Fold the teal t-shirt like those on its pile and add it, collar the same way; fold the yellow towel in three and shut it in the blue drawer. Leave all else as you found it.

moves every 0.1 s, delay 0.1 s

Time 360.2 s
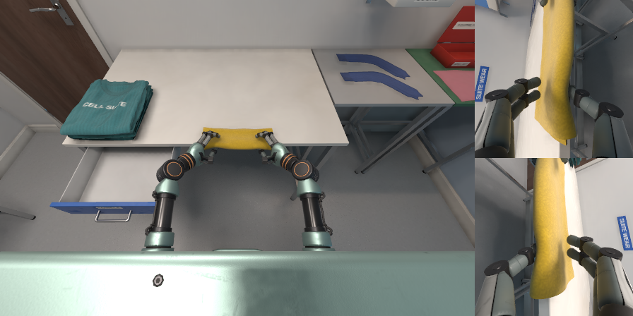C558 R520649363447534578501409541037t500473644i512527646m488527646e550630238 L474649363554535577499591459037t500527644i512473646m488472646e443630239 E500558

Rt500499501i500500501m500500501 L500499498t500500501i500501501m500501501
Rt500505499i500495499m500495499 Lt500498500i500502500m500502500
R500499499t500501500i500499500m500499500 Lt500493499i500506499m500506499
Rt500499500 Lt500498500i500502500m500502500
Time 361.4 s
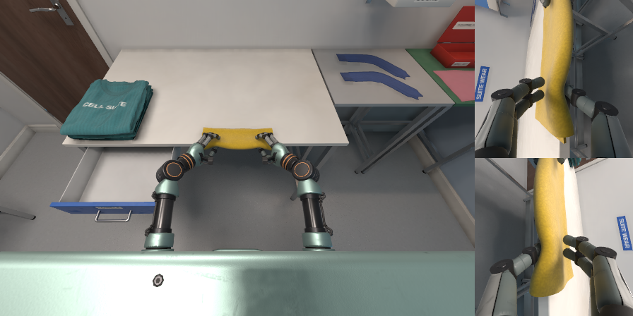C558 R520649363447534578501409541026t500478645i512521646m488521646e550630238 L474649363554535577499591459027t500522645i512479647m488478647e443630238 E500558

L500498499t500499500i500501500m500501500
R500498499t500508497i500494498m500494498 L500498499t500496499i500504500m500504500
Rt500514495i500489496m500490497 Lt500495498i500505499m500505499
Rt500514495i500489496m500489497 Lt500496499i500504499m500505499
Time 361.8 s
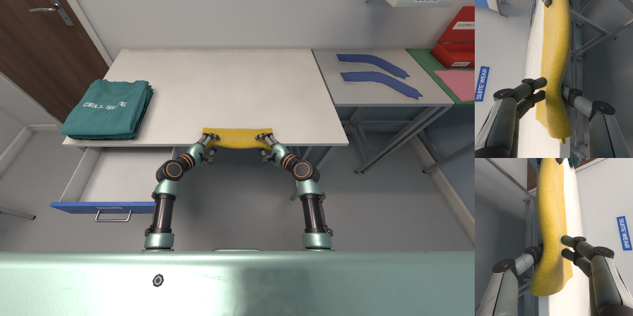C558 R520649362447534578501409541018t500482644i512517646m488518645e550630238 L474649363554535577499591459019t500518644i512482646m488482646e443630238 E500558

Rt500506498i500496499m500496499 Li500503499
Rt500506499i500496500m500496500 Lt500497500i500502500m500502500
Rt500507498i500495499m500496499 L500498499
R500498500t500509497i500493499m500494499 Lt500496499i500503500m500503500
R500498500t500511496i500492498m500493498 Lt500495498i500504499m500504499
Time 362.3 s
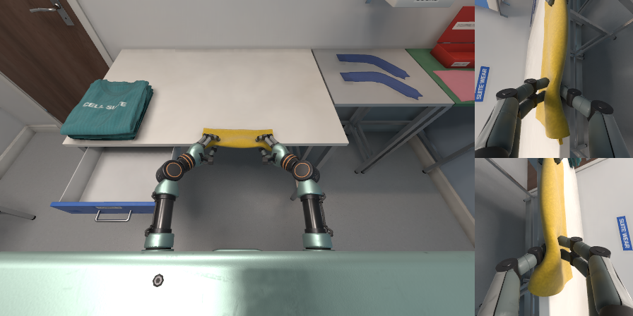C558 R520649362447534578501409541008t500487644i512512645m488513645e550630238 L474648362554535577499591459012t500515644i512486645m488486645e443630238 E500558

Rm500493498 L500499499t500496499i500503499m500503499
Rm500493498 Lt500496499i500503499
Rt500511495i500492497 Lt500496499
Rm500492497
Rt500512495 Lt500496499m500502500
hold
Lt500495498i500504499m500503499
hold
Lt500494498m500503499
Li500504499m500503499
hold
Lt500493498i500505499m500504499
R500498500 Lt500493497i500506498m500505498
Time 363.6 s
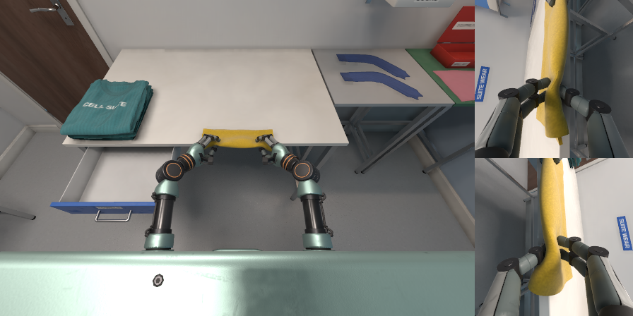C558 R520649362447535577501409541007t500487644i512511645m488512645e550630237 L474649362554535577499591459008t500513644i512487645m488488645e443630238 E500558

R500497500500500500500 L500497500t500492497i500507498m500506498
R500495499499500500500 L500495500499500500500t500490496i500508497m500507498
R500492499498500500500 L499493499498500500500t500488495i500509497m500508497
R500492498497500499500 L499492498497499500500i500509497
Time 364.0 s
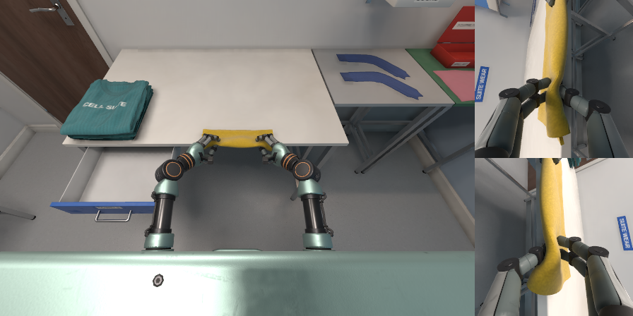C558 R520647362447536577501409543006t500488644i512511645m488512645e549630237 L474647362554536576500591458006t500512644i512488646m488490645e443630238 E500558

R500491497496500499500t500507498i500495499m500496499 L500491497496500500500t500490496i500508497m500506498
R500490497496500500500t500503499i500498500m500498500 L500490497496500500500t500495498i500505498m500502499
R500490496496500500500t500504499 L499490497496500500500t500496499i500504499m500501500
R500490495495500500500i500496499 L500490496495500500500
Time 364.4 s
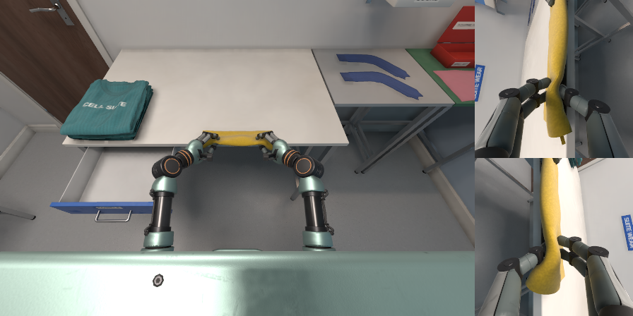C558 R520644361447540575500412547008t500487645i512512646m488512646e549630238 L474644361553540575500588453007t500513644i512488646m488490645e444630238 E500558

R500491495495500500500t500505498 L500491495495500500500
R500491494495500500500 L500491494494500500500m500503499
R500491493494500500500 L500491493494500500500
R500491492494500500500t500506498 L500491491494500500500
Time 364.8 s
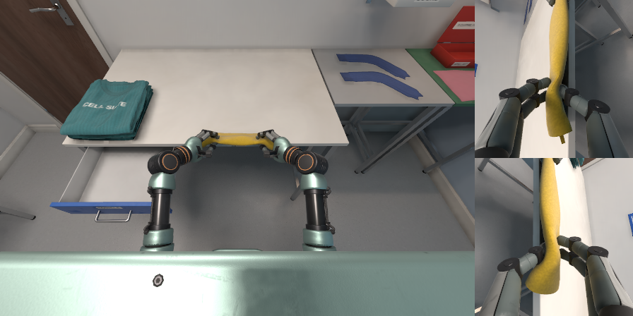C558 R520640358447547571500416555008t500487645i512512646m488512646e548630239 L474640359553547571500583445008t500513645i512488646m488489646e445629240 E500558

R500491491494500500500 L500491490494500500500
R500491490494500500500 L500491490494500500500
R500492489494500500500m500496499 L500493490494500500500
R500493489494500500500 L500494489494500500500t500494498
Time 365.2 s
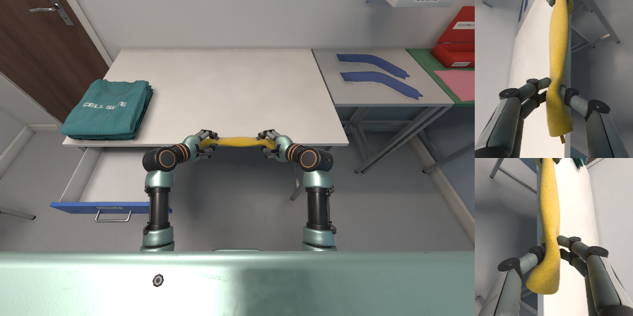C558 R520637355448553567500422562008t500487645i512512646m488512646e547630240 L474637355553553566500578438008t500513645i512488646m488489646e446629240 E500558

R500495489494500500500 L500494489495500500500
R500496489495500500500 L500495489495500500500
R500496489495500500500i500496499 L500496489495501500500
R500497489496500500500 L500497489495501500500
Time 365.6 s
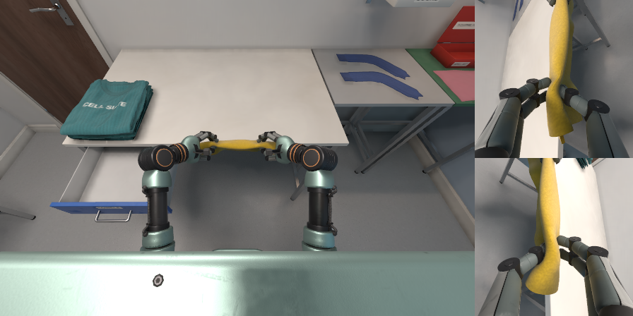C558 R520635350448558562500427568008t500487645i512512646m488512646e546629239 L474635350553558562500573432007t500513645i512488646m488489646e447629240 E500558

R500497490496500500500 L499498489496500500500
R500498490496500500500 L500498490497500500500
R500498491497500500500 L500498491497500500500
R500499491497499500500 L500498492497500500500
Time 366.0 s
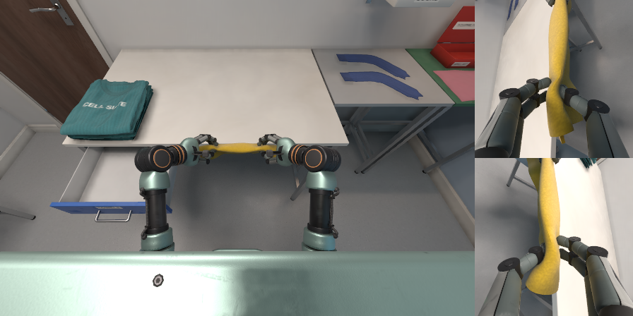C558 R520635346448561559501431572008t500486645i512511646m488512646e545629238 L474635346553561559500569428007t500513645i512488646m488489645e448629238 E500558

R500499492 L500499492497500500500
R500498494498500500500 L500499494
hold
L500499498
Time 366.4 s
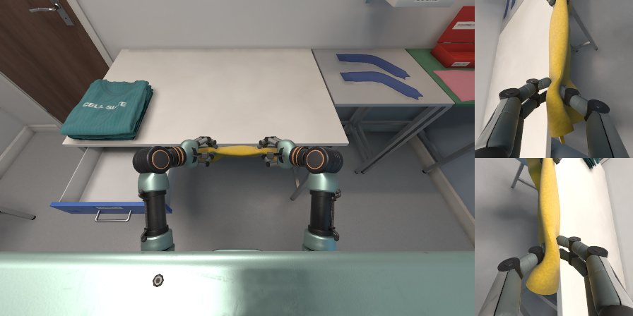C558 R520635344447563557500433574008t500486645i512511646m488512646e545629237 L474635344553563557500567426007t500513645i512488646m488489645e448629238 E500558

hold
hold
hold
hold
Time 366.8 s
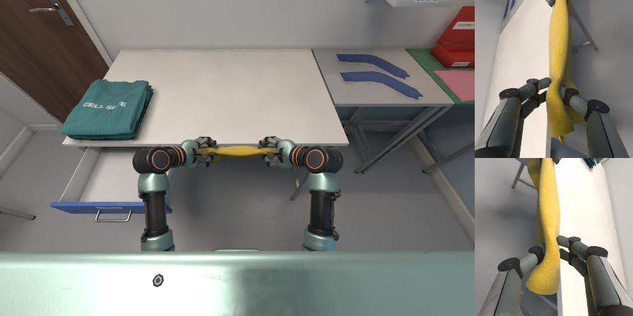C558 R520635344447563557500433574008t500486645i512511646m488512646e545629237 L474635344553563557500567426007t500513645i512488646m488489645e448629237 E500558

hold
hold
hold
hold
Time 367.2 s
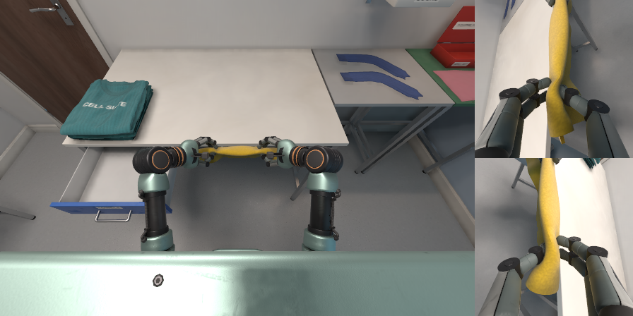C558 R520635344447563557500433574008t500486645i512511646m488512646e545629237 L474635344553563557500567426007t500513645i512488646m488489645e448629237 E500558

hold
hold
hold
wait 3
B500505500
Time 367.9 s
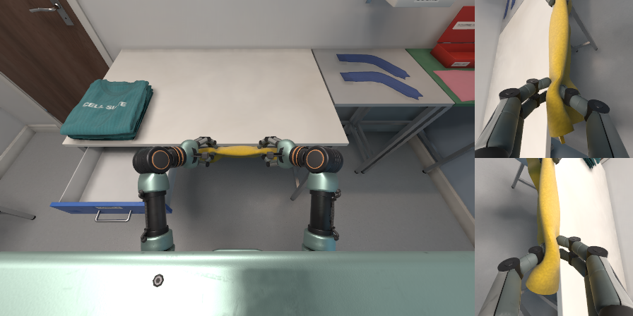C558 R520635344447563557500433574008t500486645i512511646m488512646e545629237 L474635344553563557500567426007t500513645i512488646m488489645e448629237 E500558

B500513500
B500523500
B500531501
R497499499 B500540501
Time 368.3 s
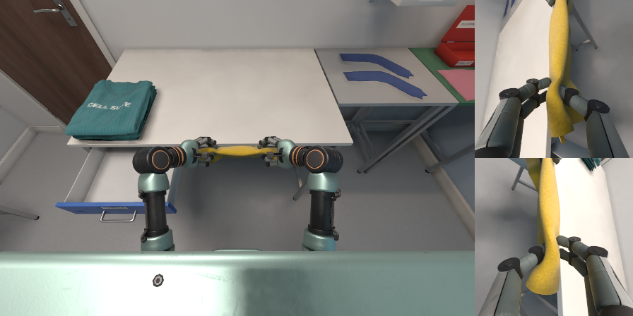C558 R519635344447563557500433574008t500486645i512511646m488512646e545629237 L473635344553563557499567426007t500513645i512488646m488489645e449629237 E500558

B500546501
B500553500
B500558501
B500562501
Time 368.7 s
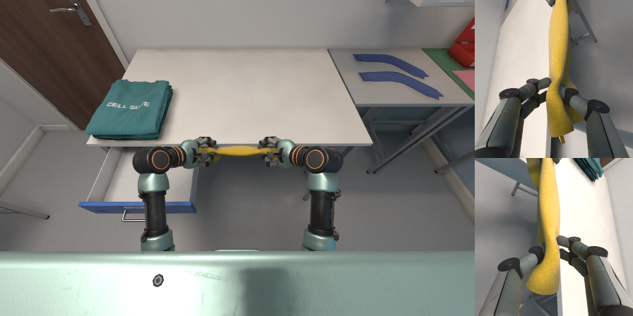C558 R519635344447563557500433574008t500486645i512511646m488512646e547629237 L474635344553563557500567426007t500513645i512488646m488489645e451629237 E500558

B500566501
B500570501
B500571501
B500571501
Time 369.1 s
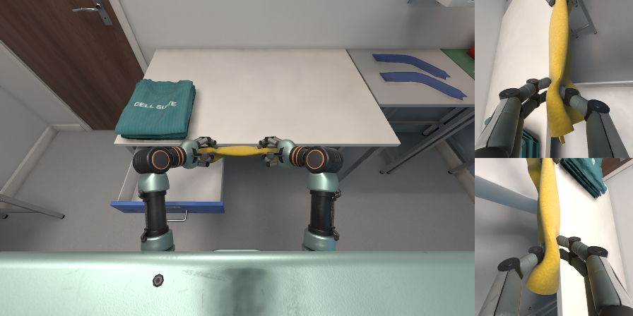C558 R519635344447563557500433574008t500486645i512511646m488512646e549629237 L474635344553563557500567426007t500513645i512488646m488489645e452629237 E500558

B500568501
B500568501
B500563501
B499559501
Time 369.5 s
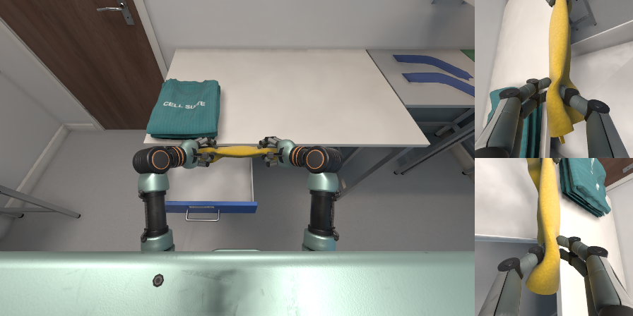C558 R520635344448563557500433574008t500486645i512511646m488512646e545629237 L474635344553563557500567426007t500513645i512488646m488489645e449629237 E500558

B499553501
L502498499500500500500 B500548501
B500540501
B500532500
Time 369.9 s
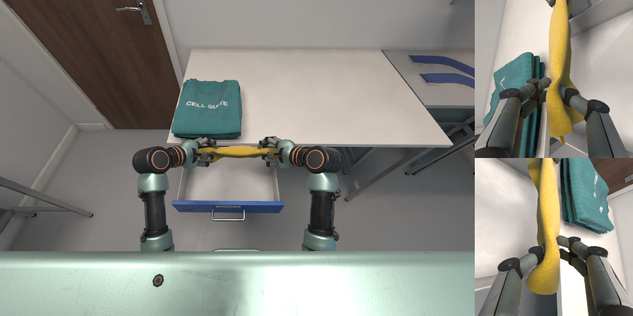C558 R520635344448563557500433574008t500486645i512511646m488512646e548629238 L474635344553562557500567426007t500513645i512488646m488489645e451629238 E500558

B500523500
B500514500
B500506500
hold
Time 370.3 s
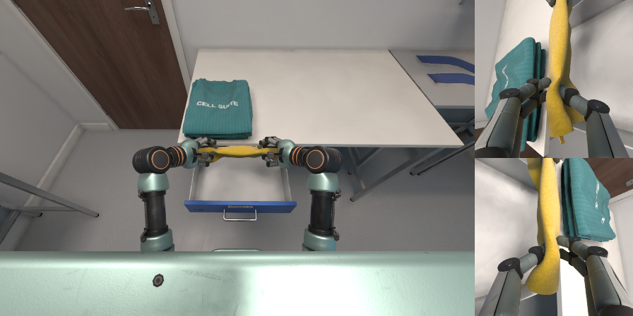C558 R520635344448563557500433574008t500486645i512511646m488512646e546629237 L474635344554562557500567426007t500513645i512488646m488489645e449629238 E500558

hold
hold
hold
hold
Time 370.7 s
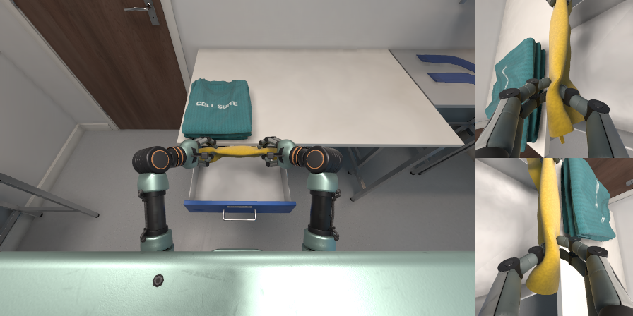C558 R520635344447563557500433574008t500486645i512511646m488512646e545629237 L474635344553563557500567426007t500513645i512488646m488489645e448629238 E500558

hold
hold
R501501500 L501501500
R501502501 L501502501
R501503501499500500500 L501503502499500500500
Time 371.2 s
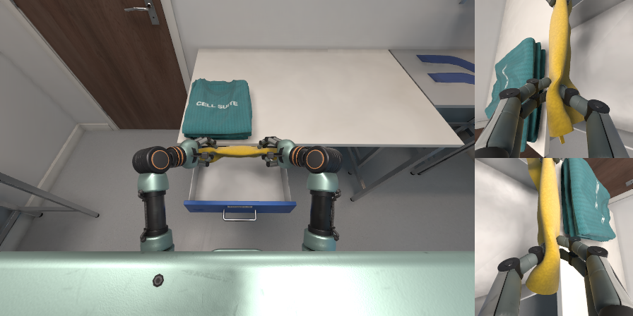C558 R520635344447563557500433574008t500486645i512511646m488512646e545629238 L474635344553563557500567426007t500513645i512488646m488489645e448629238 E500558

R502504501 L502504502
R502506502499500500500 L502505502499500500500
R502506502498500500500 L502506502498500500500
R502506502 L502506503
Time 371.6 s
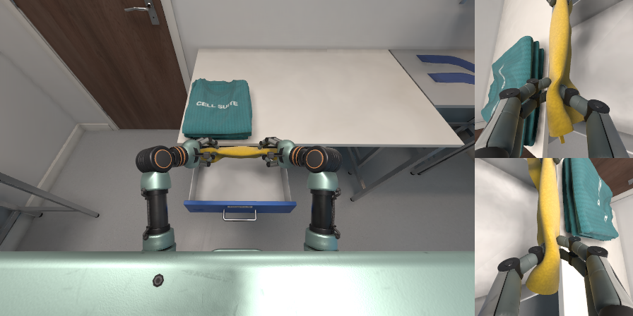C558 R520637345447564556500434575008t500486645i512511646m488512646e547630238 L475637345553563556500566425007t500513645i512488646m488489645e449629238 E500558

R502507502499501500500 L502507503499500500500
R502509503498501500500 L502508503498501500500
R502509503 L501509503
R502509503499500500500 L501509503498500500500
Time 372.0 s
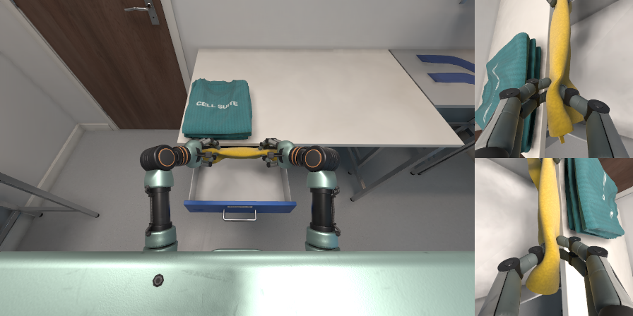C558 R521641346448565555501436577008t500486645i512511646m488512646e549630239 L476641347554565554499564423007t500513645i512488646m488489645e449629240 E500558

R502510503498500500500 L501509503
R501510503 L501510504498500500500
R500510504498501500500 L500511504
R500511504 L500511504499500500500
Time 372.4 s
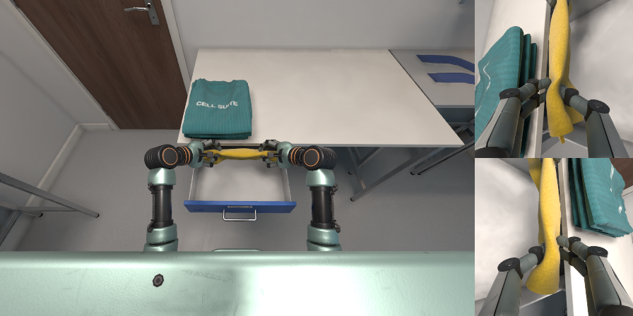C558 R522646348448566553501438578008t500486645i512511646m488512646e550630241 L476646349554566552499562421007t500513645i512488646m488489645e448629242 E500558

R500512504499500500500 L500512504499500500500
R500513504499500500500 L500513504498500500500
R500513504499500500500 L500513504
R500512504499500500500 L499513504499500500500
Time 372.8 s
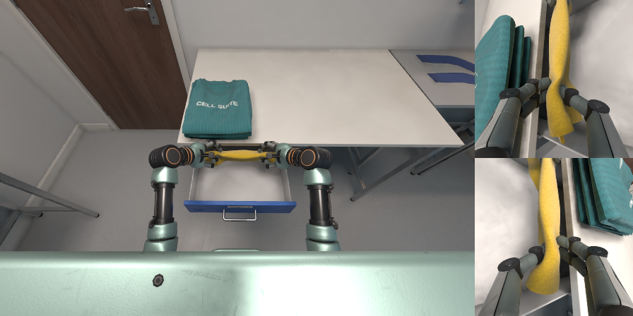C558 R522652350448568552502440580008t500486645i512511646m488512646e551630242 L476652351554568550499560420007t500513645i512488646m488489645e447629244 E500558

R501512503499500500500 L499513502499500500500
R500512500498500500500 L500512500499500500500
R500512497 L500511498499500500500
R500510493499500500500 L500511494498500500500
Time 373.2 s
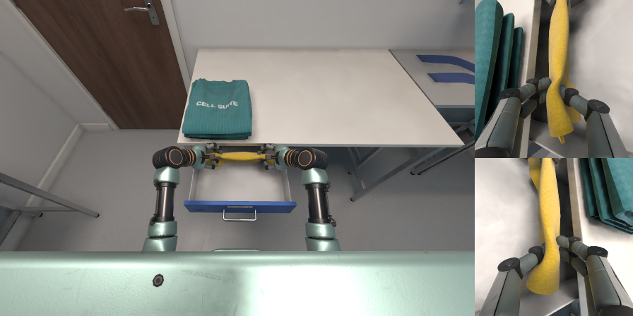C558 R522658351448569551501441581008t500486645i512511646m488512646e551630243 L476658352554568549499559419007t500513645i512488646m488489645e446629244 E500558

R500509491498500500500 L500509491
R500506490 L500506489498500500500
R500504489498500499500 L500504489
R500503488 L500503489499500500500
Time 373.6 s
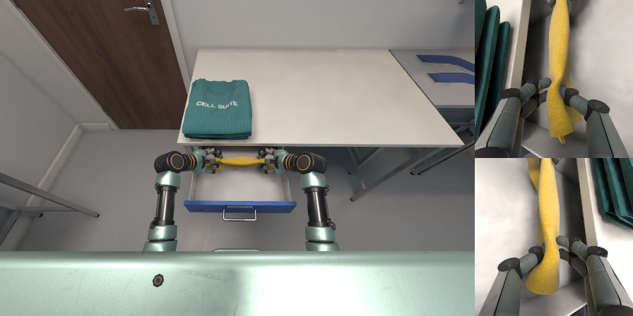C558 R522662348448570549501443582008t500486645i512511646m488512646e551630240 L476662348554570547499557418007t500513645i512488646m488489645e446629241 E500558

R500502488499500500500 L500502488498500500500
R500502489498500501500 L500502489
R500502490 L500502490499500500500
R500503491499500500500 L500503491499500500500
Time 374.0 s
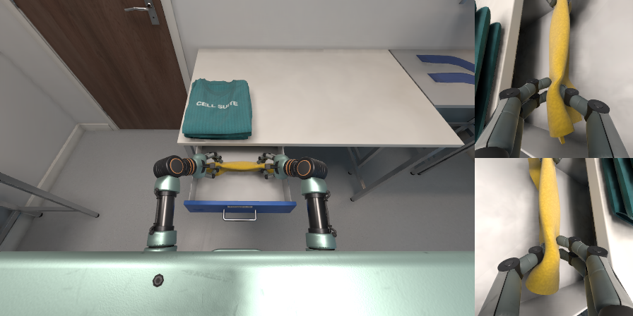C558 R522663344448571548502445583008t500486645i512511646m488511646e551630237 L476663344554571546499555417007t500513645i512488646m488489645e446629238 E500558

R500503491 L499503492
R500502492499500500500 L499503492499500500500
R500502493 L500502493
R500503494499500500500 L500502494499500500500
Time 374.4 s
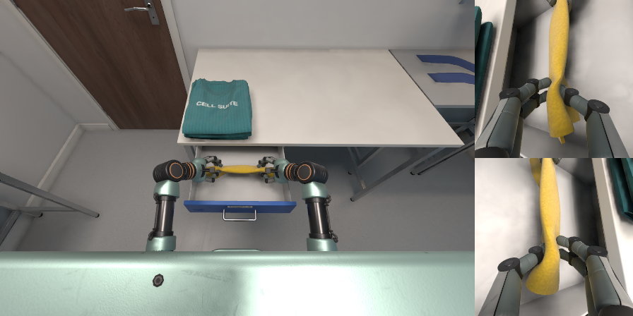C558 R522664340448571547502446584008t500486645i512511646m488511646e551630234 L476665341554571545499554416007t500513645i512488646m488489645e446629235 E500558

R500502495 L500502495
hold
hold
hold
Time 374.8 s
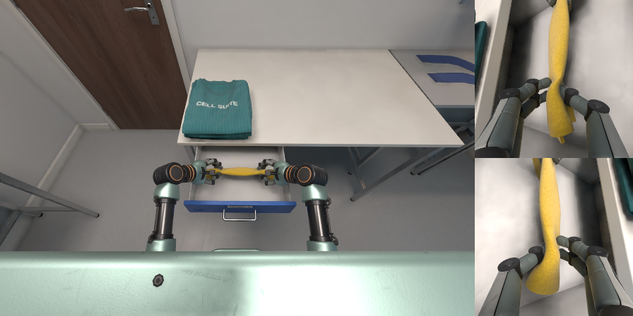C558 R522666338448572546502447585008t500486645i512511646m488511646e551630232 L476666339554572544499553415007t500513645i512488646m488489645e446629234 E500558

hold
R500499498 L500499497
R500500496499500500500 L500499495499500501500
R500500494 L500500494
R500500493499500500500 L500500494499500500500
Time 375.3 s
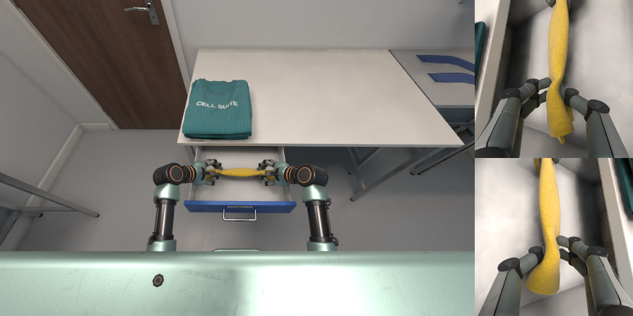C558 R522666338448572545502448585008t500486645i512511646m488511646e551630232 L476666338553572544499553415007t500513645i512488646m488489645e447629233 E500558

R500500493 L500501493499500500500
R500501493499500500500 L499501493499500500500
R500502493498499500500 L500501492498500500500
R500502493 L500502492
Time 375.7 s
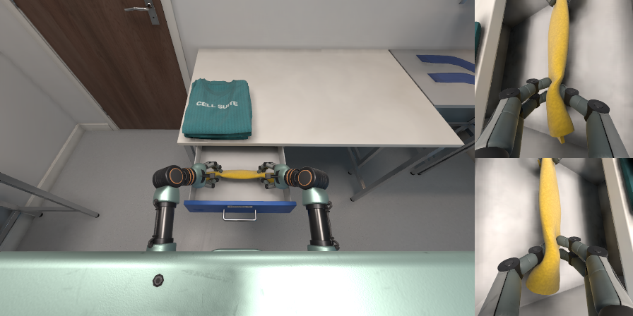C558 R522667335448573544501449586008t500486645i512511646m488511646e551629230 L476667335554573542499551414007t500513645i512488646m488489645e447629231 E500558

R501502492498500500500 L500502493499500500500
R500503492 L500502493498500500500
R500504493498500500500 L499504493
R500505493498500500500 L499505493498500500500
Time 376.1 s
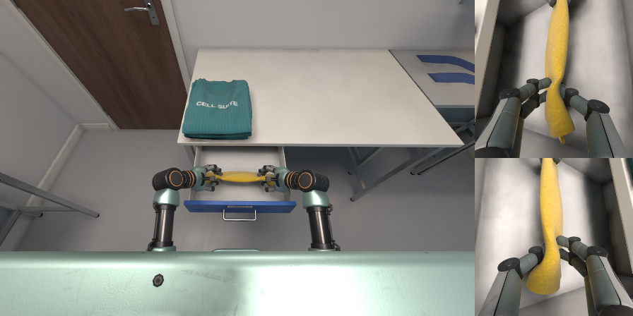C558 R522668332448574542501451587008t500486645i512511646m488511646e551629228 L476668333553574541499549413007t500513645i512488646m488489645e447629230 E500558

R500505494498500500500 L500506494
R500506495 L500506495498500500500
R500506496499500500500 L500506496
R500506497499500500500 L500505497
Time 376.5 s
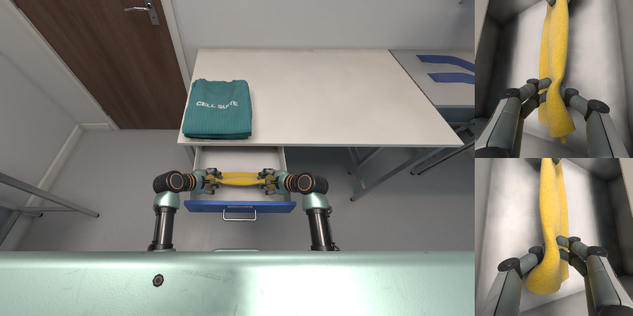C558 R522671330447575540501453588008t500486645i512511646m488511646e551629227 L476671330554575539499546411007t500513645i512488646m488489645e447629228 E500558

R500506497499500500500 L500506497
R500505498 L500506498499500500500
R500504498 L499504498
R500503499499500500500 L499503499
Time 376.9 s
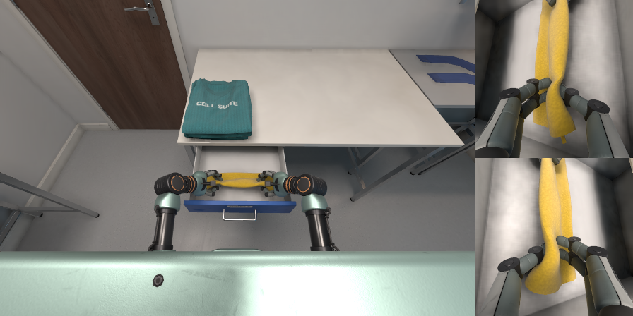C558 R522673329447575540501454589008t500486645i512511646m488511646e551629226 L476674330554575538499546411007t500513645i512488646m488489645e447629228 E500558

R500502499
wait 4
Li500504499
Rt500504498i500498499m500499499 Lt500496499i500502500m500501500
R500498499t500500499i500502500m500502500 Lt500501499i500499500m500498500
Rt500497500i500504501m500504501 L500498499t500503500i500496501m500495501
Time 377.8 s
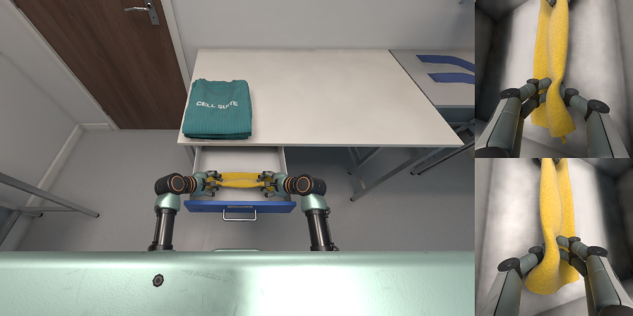C558 R522674329447576539501455589008t500486645i512511646m488512645e551629227 L476674330554575538499546411008t500513646i512488646m488489646e446629228 E500558

Ri500505501 Lt500503500m500495501
Rt500498500m500503501 L500499499t500502500i500497501
Rt500496500i500505500m500504500 Lt500504500i500495500m500496500
Ri500503500m500503500 Lt500504500i500496500m500497500
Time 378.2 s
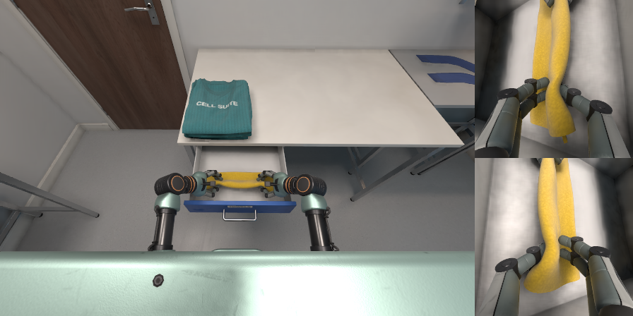C558 R522674329447576539501455589015t500483646i512516647m488515646e551629227 L476674330553575538499546411015t500517646i512485647m488485646e446629228 E500558

Lt500502500i500498500
Rt500499500
Rt500498500i500503500m500503500 Lt500502500i500498500m500497500
R500498499 L500498499
hold
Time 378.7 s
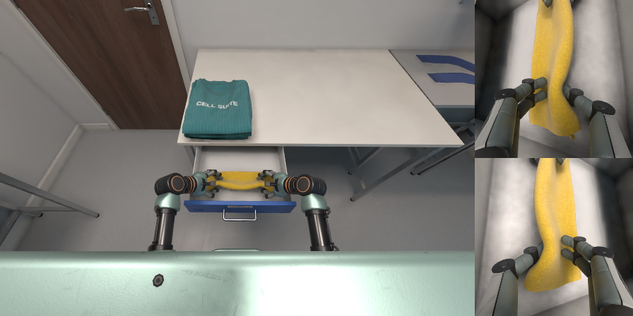C558 R522674329447576539501455589024t500478646i512520647m488520646e551629227 L476674330553575538499546411024t500521646i512480647m488480646e446629228 E500558

hold
Rt500497500i500503500m500503500 Lt500503500i500496500m500497500
Lm500497500
Rt500498500 L500498499i500497500
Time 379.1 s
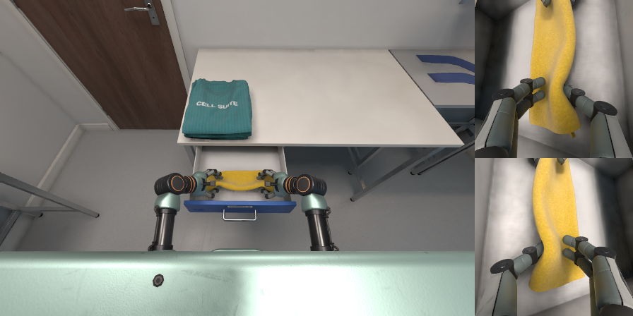C558 R522674329447576539501455589028t500476646i512522647m488522647e551629227 L476674330553575538499546411028t500523646i512478647m488478646e446629228 E500558

R500498499
Rt500497500i500503500m500503500 Lt500503500i500497500m500497500
Rm500503500 Lm500497500
Rt500498500
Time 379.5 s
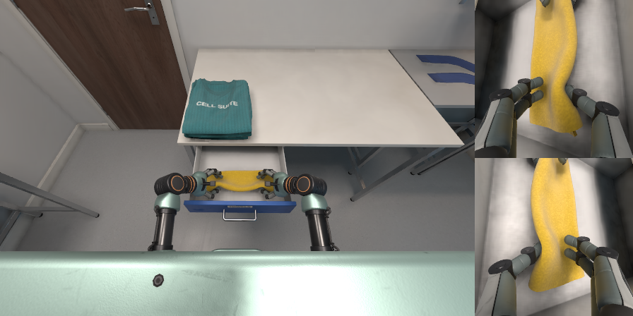C558 R522674329447576539501455589035t500473646i512526647m488525647e551629227 L476674329554575538499546411036t500527646i512474647m488475647e447629228 E500558

hold
Rt500497500i500503500m500503500 Lt500503500i500497500m500497500
L500498500
R500498500
hold
R500498499i500501500m500501500 L500498499i500499500m500499500
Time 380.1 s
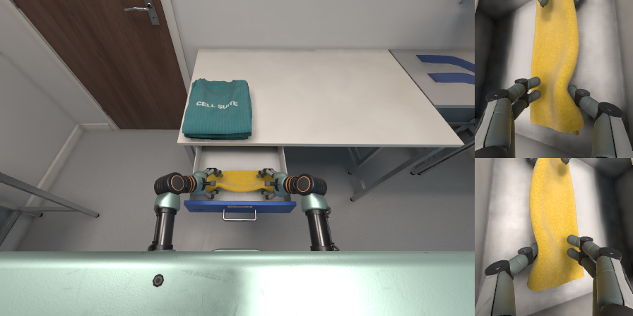C558 R522673329447576539501455589042t500470646i512529647m488528647e551629227 L476673330553575538499546411042t500530646i512471647m488472647e447629228 E500558

R500496497 L500496498
R501493496t500499500i500501500m500501500 L499493496t500501500m500499500
R501490495m500501500 L499490495m500499500
R501488495 L499488495
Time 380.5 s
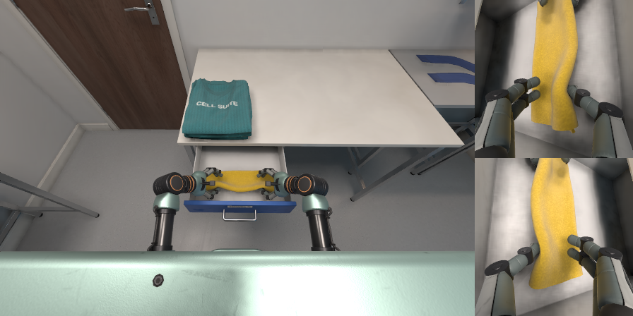C558 R522672328447576539501455589043t500469646i512529647m488529647e551629226 L476672329553575538499546411043t500531646i512471647m488471647e447628227 E500558

R501487495501500500500 L499487495
R501485495 L499486495
R501484495501500500500 L498485495501501500500
R502485495502499500500 L498484495502501500500
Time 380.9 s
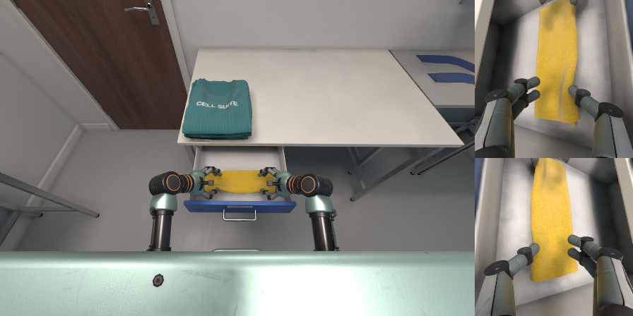C558 R522666326448575540501454589043t500469646i512529647m488530647e551629224 L475666327553575538499546411044t500531646i512471647m488470647e447628226 E500558

R503485495503499500500 L497484495502500499500
R503485495 L497485495502500499500
R503484495502500501500 L496484495502501499500
R503484495503500501500 L496484496503501499500
